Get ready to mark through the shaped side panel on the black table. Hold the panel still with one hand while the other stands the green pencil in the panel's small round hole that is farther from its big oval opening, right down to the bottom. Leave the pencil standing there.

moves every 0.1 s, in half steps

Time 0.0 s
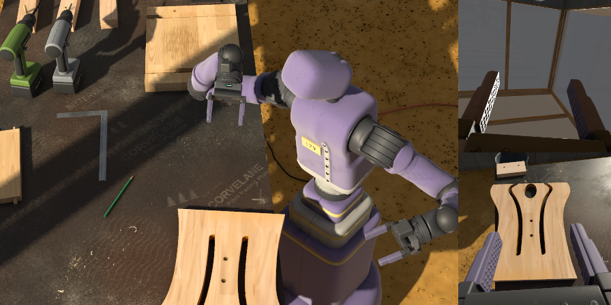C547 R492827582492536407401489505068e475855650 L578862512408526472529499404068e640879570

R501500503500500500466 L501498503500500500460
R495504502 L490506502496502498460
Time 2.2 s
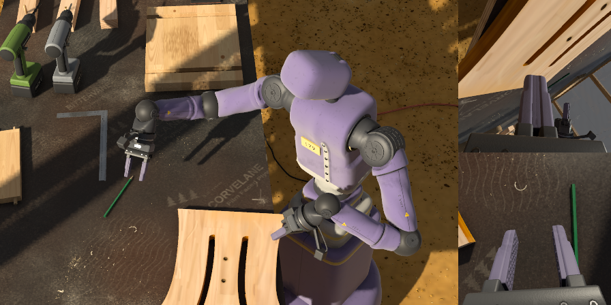C547 R427890591479579442406501535034e481873648 L522896547434575504433443452000e606883535

R441554512515510495500 L473508534477524482500
R446550510514510497500 L475504529479524483500
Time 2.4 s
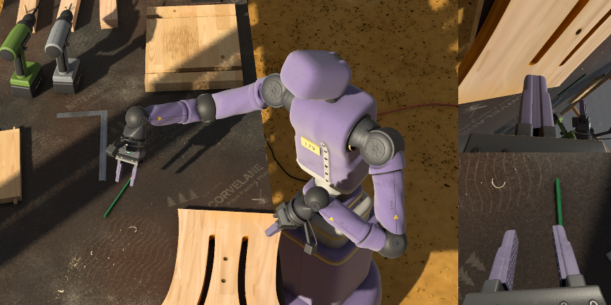C547 R422895592479581446407501537034e479871644 L519897549438579503427444460000e597884534

R455542509512510498500 L477502525483522484500
R466530508509506499500 L482502518486516488500
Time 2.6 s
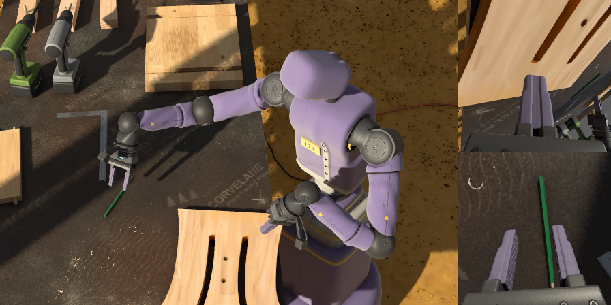C547 R415901593479584451409501541034e477870639 L516897553445583502420447473000e590884534

R478518506507504499500 L488500512490512494500
R490508504 L495498507495508496500
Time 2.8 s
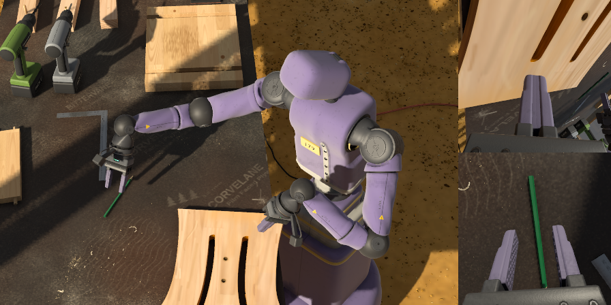C547 R413903593479586453409501542034e476868636 L514897554447585501417448478000e586884534

R499500502
L502500501500500500500
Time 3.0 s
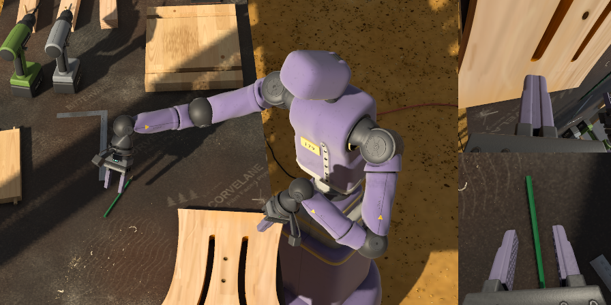C547 R413904594479586453409501542034e476867635 L514897554447585501417449479000e585883534

L502500501
hold
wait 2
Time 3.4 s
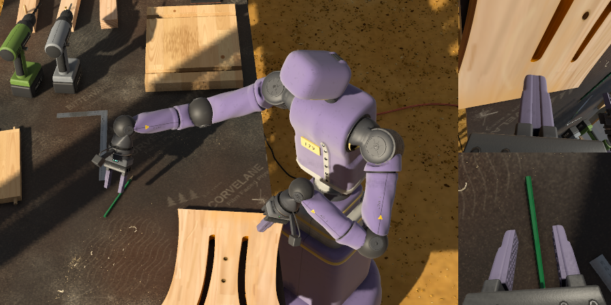C547 R413904594479586453409500542034e476867635 L514898554447585501417449479000e585883534

R508494501 L504498502
hold
